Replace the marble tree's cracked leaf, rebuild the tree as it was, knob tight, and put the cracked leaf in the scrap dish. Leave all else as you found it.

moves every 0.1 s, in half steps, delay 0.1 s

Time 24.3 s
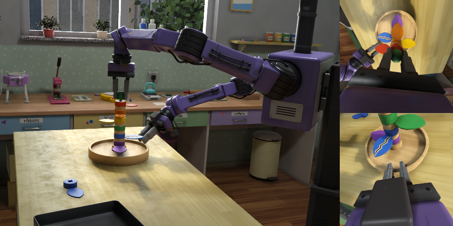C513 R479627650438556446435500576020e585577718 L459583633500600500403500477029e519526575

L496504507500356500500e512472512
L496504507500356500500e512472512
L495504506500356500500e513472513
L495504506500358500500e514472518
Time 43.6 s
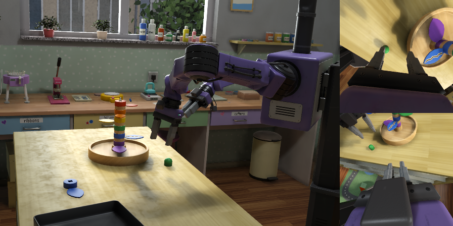C513 R520605678438557447435500576020e622561755 L497615617476597492424486564060e525534544

L465450507487542522500
L465450507486544524500
L465450507486544524500e507496490
L465448507486544524500e509498487
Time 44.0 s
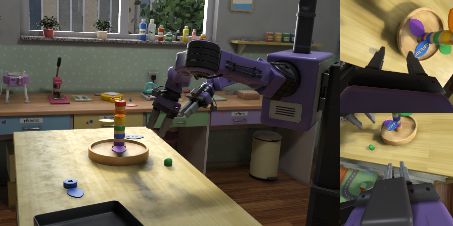C513 R520605678438557447435500576020e622561755 L492607619461592492444483581060e526532543

L467448508486544524500e509500487
L466448510486542524500e510498485
L466448510486542524500
L466450510487542522500
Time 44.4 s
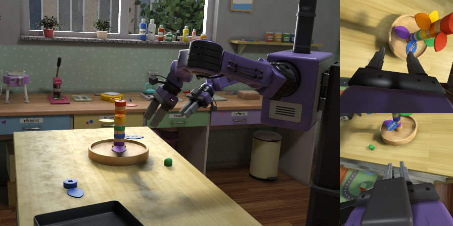C513 R520605678438557447435500576020e622561755 L486598620448585496468484594060e527532541

L468448511487544522500
L468450511487544522500
L467450513486544524500
L464456514488544525500
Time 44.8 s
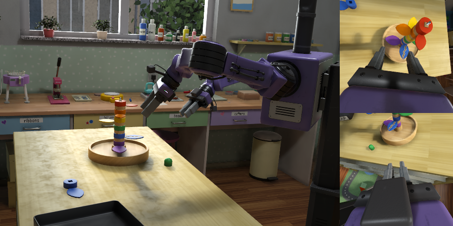C513 R520605678438557446435500576020e622561755 L481589622438578505494489599060e529533537

L463462517490544524500
L462472519495544524500
L460478523497544525500
L462488523499544524500
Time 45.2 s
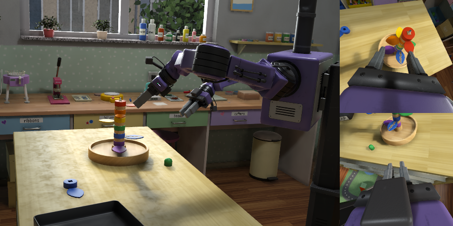C513 R520605678438557446435500576020e622561755 L475583625430569517520496598060e532536533

L460494527501544525500
L465502525503538521500
L472504520503530517500
L482506514504520511500
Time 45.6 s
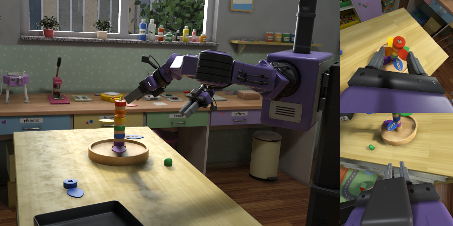C513 R520605678438557447435500576020e622561755 L468581629428560534542500591060e533539530

hold
L496504503
hold
hold
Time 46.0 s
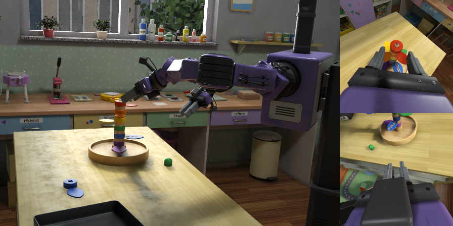C513 R520605678438557447435500576020e622561755 L466582630428557540548500588060e534540530

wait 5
L502500501
L504500502
hold
hold
hold
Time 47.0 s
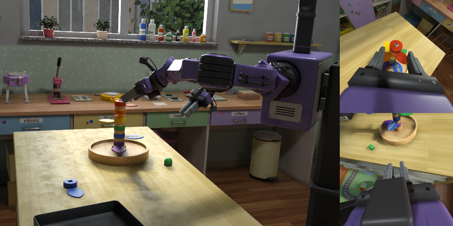C513 R520605678438557447435500576020e622561755 L467582630428557540548500588060e534540530

hold
L491506505
L479510510
L462518519
L453522524e473490536
L455520523e474494534
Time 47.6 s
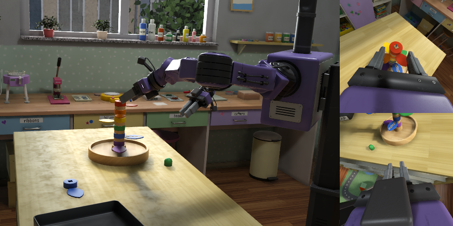C513 R520605678438557447435500576020e622561755 L463583632428557540548500588060e531538534

L466514519
L481508511
L493504505500500500500
hold
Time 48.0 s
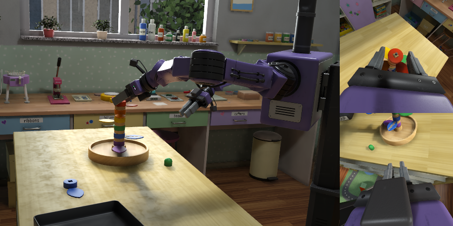C513 R520605678438558447435500576020e622561755 L458585635428557540548500588060e528538537

L500502500
hold
L501502498500500500460
L501502498500500500460
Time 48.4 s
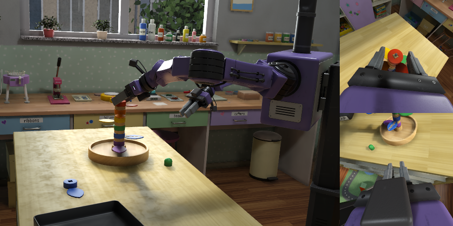C513 R520605678438557447435500576020e622561755 L458585635428557539548500588045e528538537

L500502500500500500460
L502502501500500500490
L502502501500500500490
L502502501500500500490
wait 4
L502492501
L502480501
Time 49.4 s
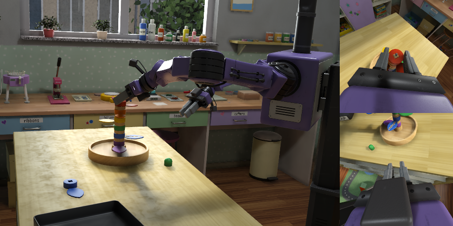C513 R520605678438558447435500576020e622561755 L458585635428557539548500588040e528538537

L502456501
L504440497
L510444485
L519464465
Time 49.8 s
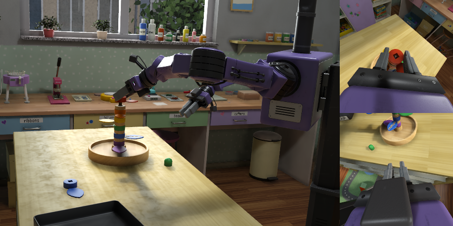C513 R520605678438558447435500576020e622561755 L458578635428557540548500588040e530536536

L533506438
L544544415
L551578405
L551596405
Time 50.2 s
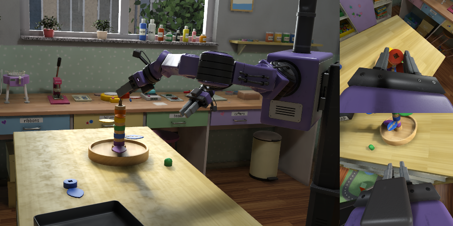C513 R520605678438557446435500576020e622561755 L463579625428557540548500588040e538543525

L549612415
L544624424
L537632434
L535638439
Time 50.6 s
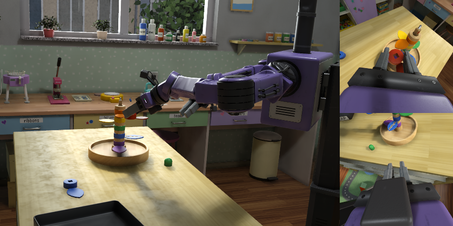C513 R520605678438557446434500576020e622561755 L471597611428557540548500588040e551555515

L531640442
L532636444
L524614456
L518588469e522532495
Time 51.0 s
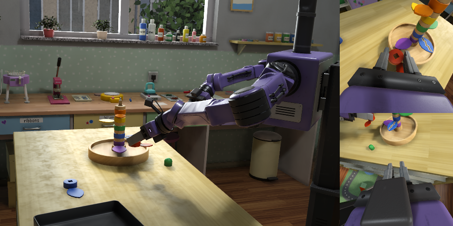C513 R520605678438558447435500576020e622561755 L476619601428557540548500588040e557560512

L510568480e533556496
L508558488e541578502
L505554494e542580505
L505548498e536570509
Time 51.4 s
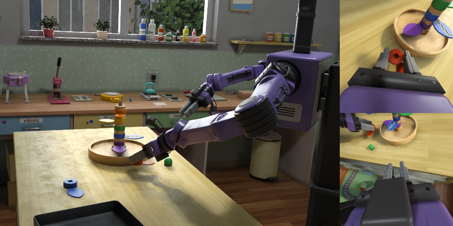C513 R520605678438558447435500576020e622561755 L477630597428557539548500588040e563570512

L502536501e525548508
hold
hold
hold
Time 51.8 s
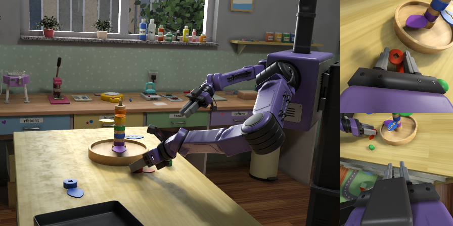C513 R520605678438557447435500576020e622561755 L478635597428557540548500588040e566576513

hold
L502506501500500500520
hold
hold
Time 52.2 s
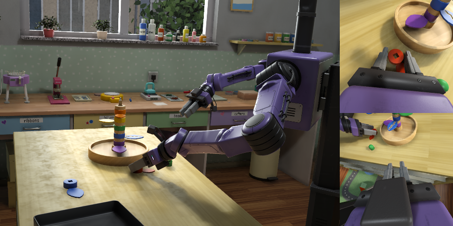C513 R520605678438557447435500576020e622561755 L478636598428557540548500588060e566577514

hold
hold
L500490500e499494497
L499474502e504494496
L498444508e501484494
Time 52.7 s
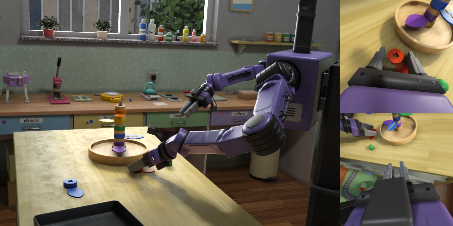C513 R520605678438558447435500576020e622561755 L478634598428557540548500588060e567576513

L497414521e490472493
L496392540
L494384562
L492384574
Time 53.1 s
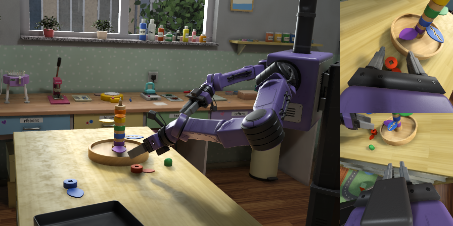C513 R520605678438557447435500576020e622561755 L477618603428557540548500588060e563571513

L491384582
L491384582
L491384582
L479398583e411338568
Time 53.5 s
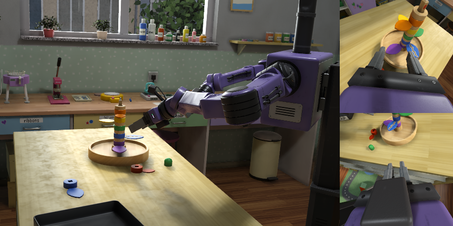C513 R520605678438558447435500576020e622561755 L476599616428557540548500588060e546553518

L461420583e420348585
L452454575
L452482557
L465500534
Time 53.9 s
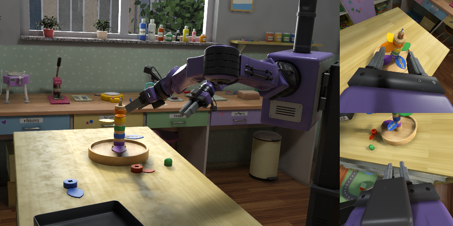C513 R520605678438557447435500576020e622561755 L469589628428557539548500588060e535531531

hold
L494504504
hold
hold
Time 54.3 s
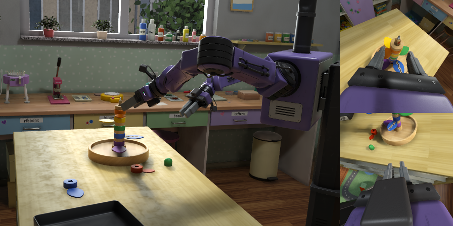C513 R520605678438558447435500576020e622561755 L467589630428557540548500588060e533529534

hold
hold
hold
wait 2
L489506504
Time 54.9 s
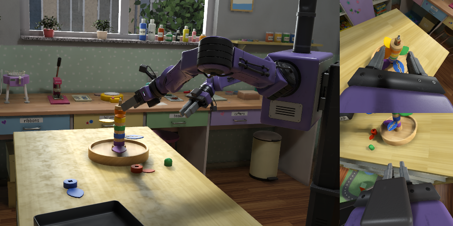C513 R520605678438557447435500576020e622561755 L467589630428557540548500588060e533529534

L477512511
L462518519
L452522525
L455520524
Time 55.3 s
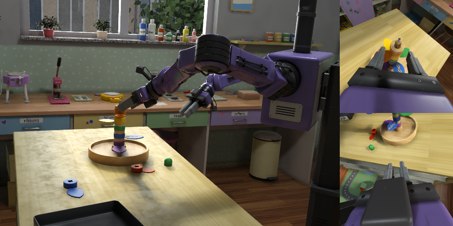C513 R520605678438558447435500576020e622561755 L462591632428557540548500588060e530528539

L466516519
L481510511
L493504505500500500500
hold
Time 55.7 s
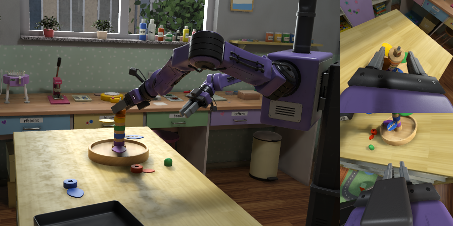C513 R520605678438558447435500576020e622561755 L458593635428557540548500588060e527527543

hold
hold
L500502500500500500495
hold
L501502498500500500495
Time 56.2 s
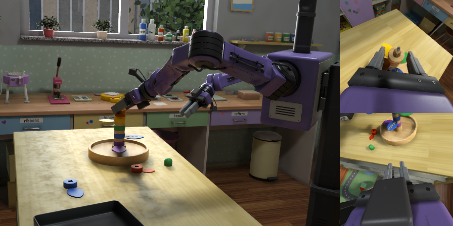C513 R520605678438557447435500576020e622561755 L458593635428557539548500588055e527527544

hold
L500502500500500500495
hold
L500502500500500500495
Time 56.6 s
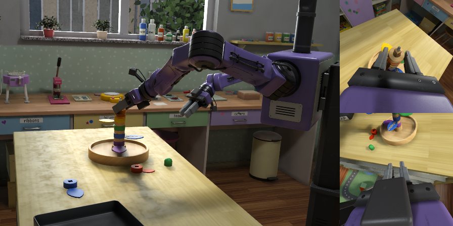C513 R520605678438557447435500576020e622561755 L458593635428557539548500588045e527527544

hold
L500502500500500500495
hold
L500502500500500500495
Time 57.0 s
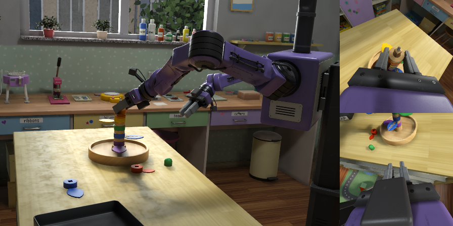C513 R520605678438557447435500576020e622561755 L457593635428557539548500588041e527527544

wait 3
Le503484508
Le505472513
L500492500e509460518
L500472500e513458513
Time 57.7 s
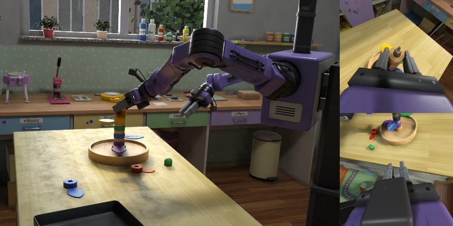C513 R520605678438558447435500576020e622561755 L458593635428557540548500588041e528524545

L500438500e523452503
L500404500e538438496
L499398493e541442489
L497420483500502500500e538460481
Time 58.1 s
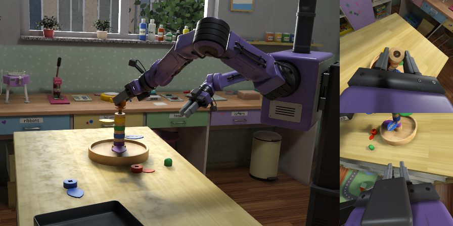C513 R520605678438558447435500576020e622561755 L457580635428557540548500588041e533515545

L493468461500506500500e529494463
L486520437500512500500e524530443
L483558418500516500500e519556429
L483582407500518500500e521568426
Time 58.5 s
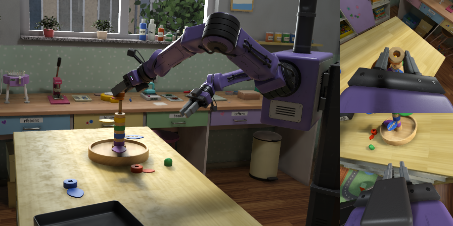C513 R520605678438557446435500576020e622561755 L456579627430557543553500585041e537517537

L486594406500518500500e522568433
L491600411500518500500e522560446
L495606415500518500500e518550460
L497608420500518500500e511542472
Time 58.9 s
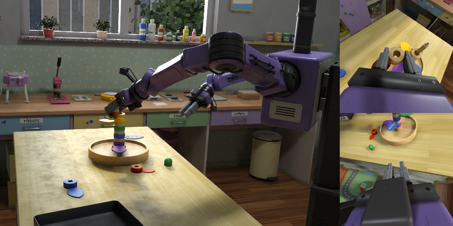C513 R520605678438557447435500576020e622561755 L453594611435557550561500579041e540528527

L500614422500518500500
L503616426498518499500
L505618427498518499500
L504616428500518500500
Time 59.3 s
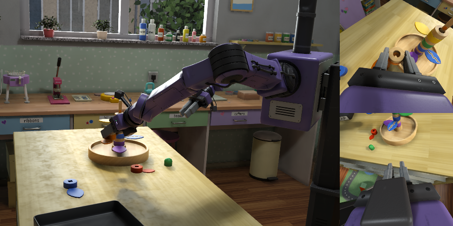C513 R520605678438558447435500576020e622561755 L454612599441558557569500572041e541535524

L504616437500516500500
L503610453500512500500
L502594468
L502570483
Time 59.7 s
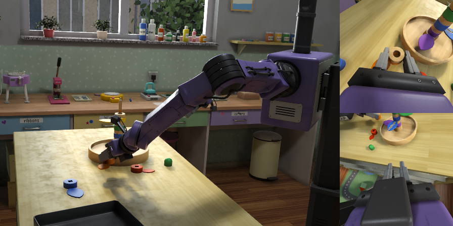C513 R520605678438558447435500576020e622561755 L454630590446558561575500566041e538543525

L501544494
L501522498500500500500
hold
hold
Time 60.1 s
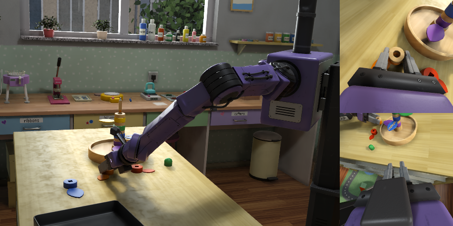C513 R520605678438557447435500576020e622561755 L454635589446557561575500566041e537547525

hold
L500506500500500500519
hold
hold
L499502502
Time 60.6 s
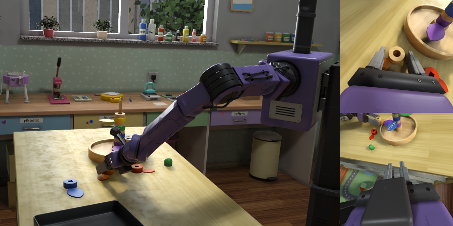C513 R520605678438558447435500576020e622561755 L454635589446557561575500566060e537547525

L499500502
L499488502
L499472502
L499442502
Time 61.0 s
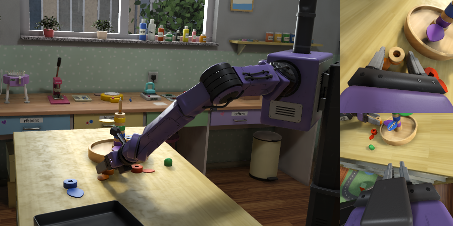C513 R520605678438557447435500576020e622561755 L454634589446557561575500566060e538546525

L501416503500496500500
L499394506500490500500e522410500
L502384510500484500500
L506404519500482500500
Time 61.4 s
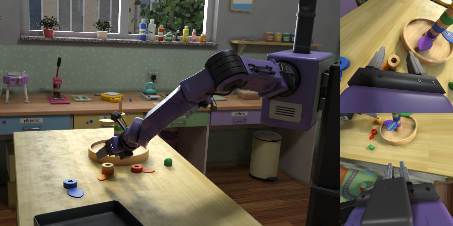C513 R520605678438557447435500576020e622561755 L454618590443557559572500569060e541534524

L511432528500484500500
L512458535499488497500
L510468538498490499500e506488501
L512470544500490500500e498482508
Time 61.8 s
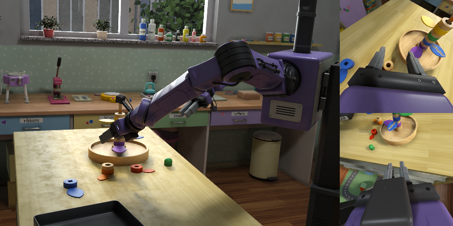C513 R520605678438558447435500576020e622561755 L456608595439558554566500575060e545531522

L518468567502486501500e490494511
L526466591502482501500e481510511
L535468611500480500500e469520518
L537470614500480500500e455510536
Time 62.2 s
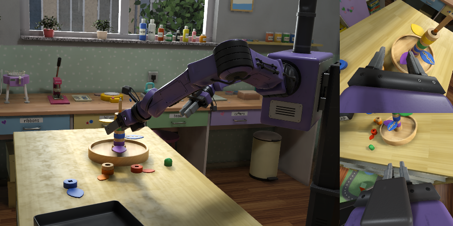C513 R520605678438557447435500576020e622561755 L459603608434557549559500580060e542532524

L536472613500480500500e446486556
L534472608500482500500e442466572
L529478590500486500500e452462570
L521484566502490501500
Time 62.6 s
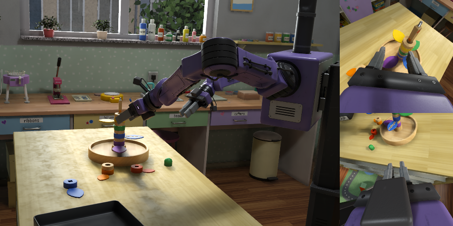C513 R520605678438558447435500576020e622561755 L465598625429558541550500586060e533528534

L514492536
hold
hold
L500502500500500500500
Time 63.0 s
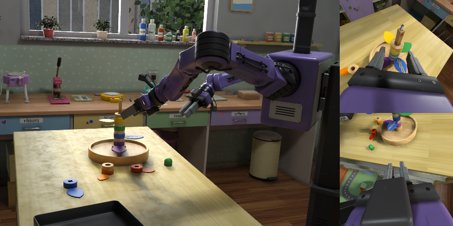C513 R520605678438558447435500576020e622561755 L467597630428557540548500588060e531527538

hold
hold
hold
hold
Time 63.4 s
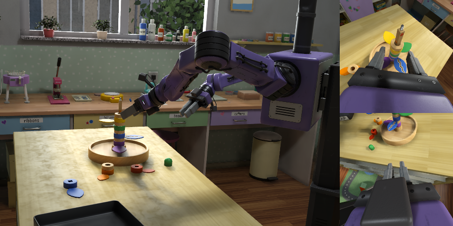C513 R520605678438557447435500576020e622561755 L467597630428557540548500588060e531527538

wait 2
L490506506
L479512512
L462518519
L452524525
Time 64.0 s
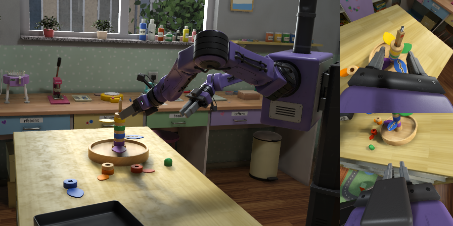C513 R520605678438557447435500576020e622561755 L464598631428557539548500588060e529526541

L455520524
L466516519
L481508511
hold
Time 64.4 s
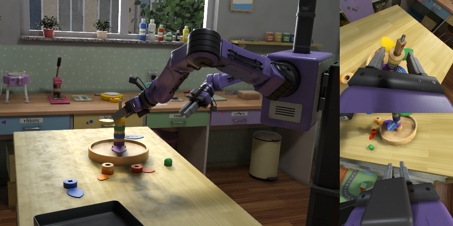C513 R520605678438558447435500576020e622561755 L457601635428558539548500588060e526526547

hold
hold
L500504500500500500495
hold
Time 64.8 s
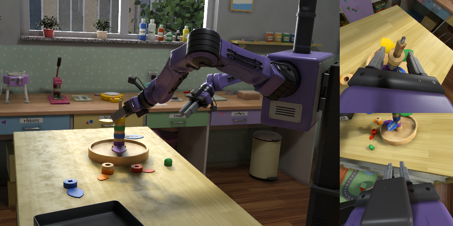C513 R520605678438557447435500576020e622561755 L457601635428557540548500588055e526526548

L502502501500500500495
hold
L502502501500500500495
L500502500
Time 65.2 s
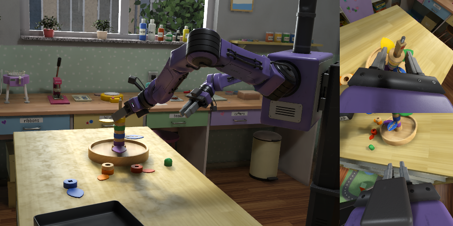C513 R520605678438557447435500576020e622561755 L457601635428557540548500588045e526526548

L500502500500500500495
hold
L500502500500500500495
hold
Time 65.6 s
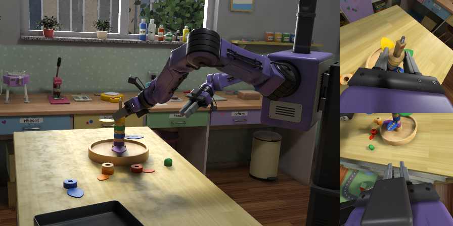C513 R520605678438557447435500576020e622561755 L457601635428557540548500588040e526526548

L500502500500500500495
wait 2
L500488500
L500468500
L500432500
L500402500e534442490
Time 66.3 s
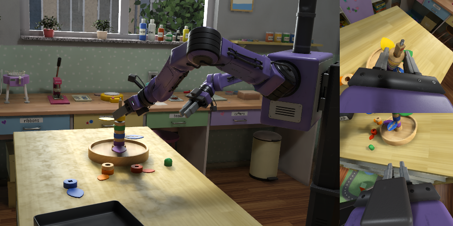C513 R520605678438558447435500576020e622561755 L457596635429558540548500587041e527523547

L500382500e542432492
L498382499e546432493
L491410491e538448496
L477450480e523474494
